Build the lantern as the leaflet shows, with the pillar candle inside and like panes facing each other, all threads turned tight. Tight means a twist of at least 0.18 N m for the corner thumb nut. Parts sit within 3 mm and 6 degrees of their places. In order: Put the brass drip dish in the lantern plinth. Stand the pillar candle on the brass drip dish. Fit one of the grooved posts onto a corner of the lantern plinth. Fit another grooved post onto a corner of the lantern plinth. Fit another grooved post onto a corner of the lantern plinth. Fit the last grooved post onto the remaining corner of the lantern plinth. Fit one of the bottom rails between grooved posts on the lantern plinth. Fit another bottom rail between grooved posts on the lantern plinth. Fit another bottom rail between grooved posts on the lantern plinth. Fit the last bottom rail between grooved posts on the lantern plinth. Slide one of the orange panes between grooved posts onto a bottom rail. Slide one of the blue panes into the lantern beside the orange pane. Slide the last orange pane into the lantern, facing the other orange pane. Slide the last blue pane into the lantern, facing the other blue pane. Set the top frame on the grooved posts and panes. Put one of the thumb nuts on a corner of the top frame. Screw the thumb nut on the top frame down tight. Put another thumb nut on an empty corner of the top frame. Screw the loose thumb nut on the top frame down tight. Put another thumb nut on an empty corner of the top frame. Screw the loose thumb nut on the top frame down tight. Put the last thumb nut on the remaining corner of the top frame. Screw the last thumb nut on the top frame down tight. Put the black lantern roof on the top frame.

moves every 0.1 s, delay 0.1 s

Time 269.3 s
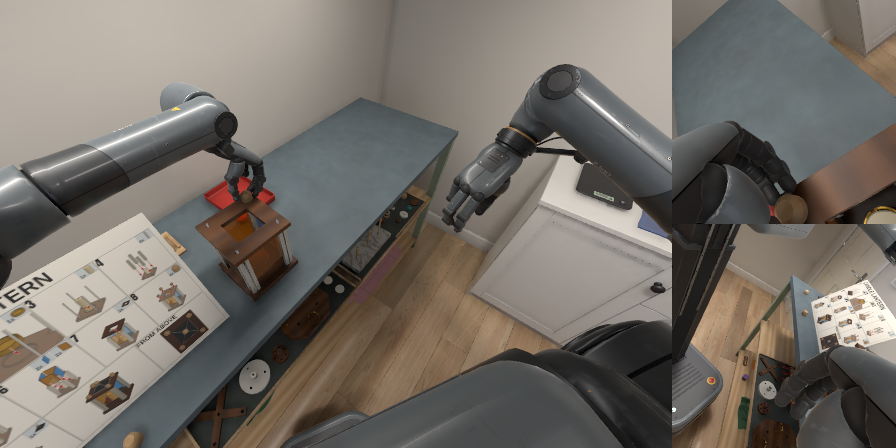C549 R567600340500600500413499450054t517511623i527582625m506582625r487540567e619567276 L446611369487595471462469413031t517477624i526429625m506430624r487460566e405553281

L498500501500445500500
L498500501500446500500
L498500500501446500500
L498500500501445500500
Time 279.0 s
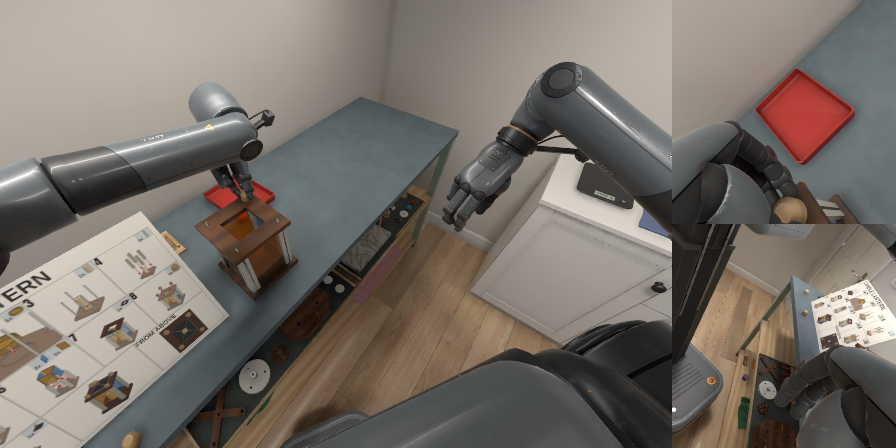C549 R567599340500600500413499450054t517511623i527582625m506582625r487540567e619567276 L445610370519595476561469427019t517472623i525437625m506436624r487460562e408549282

L502501499499554499500
L502501498499554500500m500506498r500499497e498502498
L501501497500554500500
L501501497500554499500
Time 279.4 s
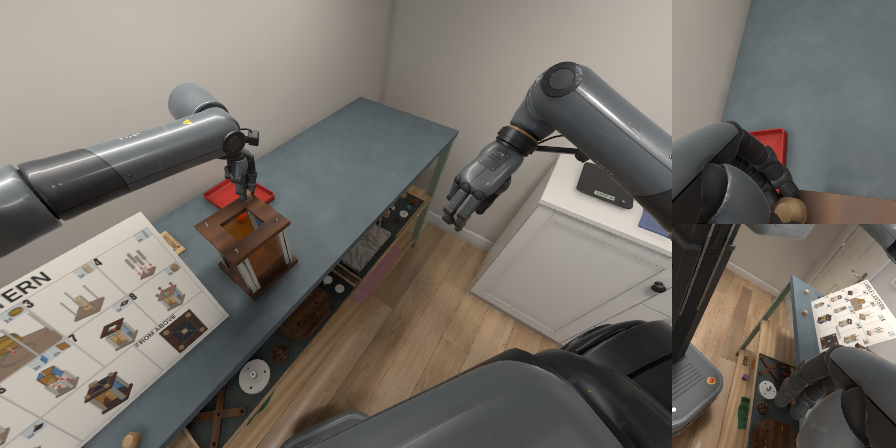C549 R567600340499600500413499450054t517511623i527582625m506582625r487540567e619567276 L446612369492595470478469408019t517471623i525436625m506436624r487459559e405552280

L500501497499554499500r500499499
L499501497499555500500
L499501497499555500500
L498501497499554500500r500499499e523500512
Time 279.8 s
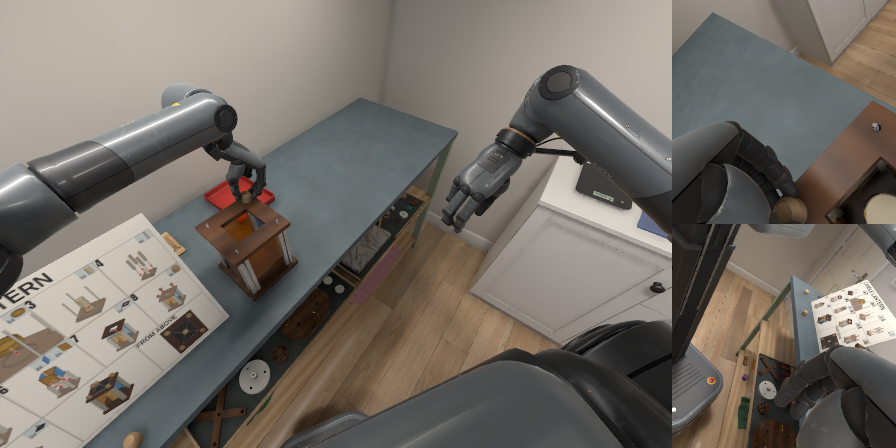C549 R566600340499600500413499450054t517511623i527582625m506582625r487540567e619567276 L446612369474595483422469446019t517471623i525436625m506436624r487458558e409554283

L498501497499554500500
L497501497499554500500
L497501497498554500500
L497502498499554500500
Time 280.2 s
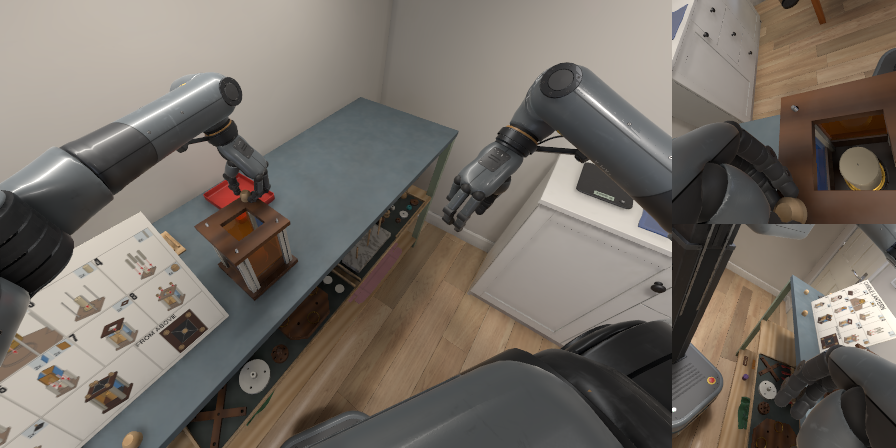C549 R566599340500600500413500450054t517511623i527582625m506582625r487540567e619567276 L445611369470595508407469521019t517471623i525436625m506436624r486457557e419554288

L496502498499555500500e531494509
L496501499499555501500
L496501500499554501500
L497501500499554501500
